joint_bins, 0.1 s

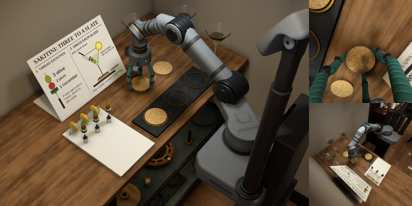R joints 36 -33 55 71 -17 63 -1, 649 -121 24, -1 0 -100, 34 94 0, 94. Torso joints 816. Camera -268 945 1369, 42 -54 -73, -78 -62 1

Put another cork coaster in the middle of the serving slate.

139 115 116 143 129 125 130 179 128
